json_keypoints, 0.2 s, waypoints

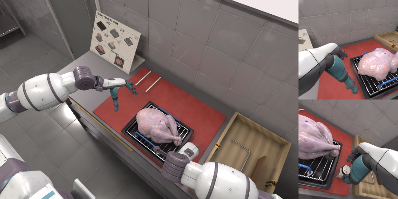R 541 0 113, 0 0 -100, 98 -18 1, 56, tips 22 20 153, 30 96 155, 6 96 155. L 579 405 191, -1 -44 -90, -100 3 0, 119, tips 21 11 152, 30 -127 154, 6 -128 154. Base. Camera 240 -23 986, 44 35 -83, 63 -78 1
{"right": {"points": [540.7, 0.8, 233.5, 503.9, 7.1, 113.3, 578.6, -6.6, 113.7], "thumb": [21.5, 19.7, 153.0], "index": [29.6, 95.9, 154.6], "middle": [5.8, 96.4, 154.7]}, "left": {"points": [580.8, 457.4, 298.5, 510.2, 406.8, 190.5, 648.7, 403.1, 190.6], "thumb": [21.4, 11.5, 152.2], "index": [29.8, -127.4, 154.3], "middle": [5.6, -127.5, 154.3]}, "base": [0.0, 0.0, 0.000]}

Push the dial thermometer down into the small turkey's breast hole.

{"right": {"points": [541.2, -0.2, 222.5, 506.1, 6.1, 102.2, 577.7, -7.0, 102.7], "thumb": [21.5, 21.7, 153.0], "index": [29.6, 94.9, 154.6], "middle": [6.0, 96.3, 154.7]}, "left": {"points": [580.8, 456.5, 298.3, 509.8, 405.9, 190.4, 648.7, 402.2, 190.3], "thumb": [21.4, 12.3, 152.6], "index": [29.9, -128.2, 154.2], "middle": [5.4, -128.2, 155.1]}, "base": [-0.5, 0.0, 0.000]}
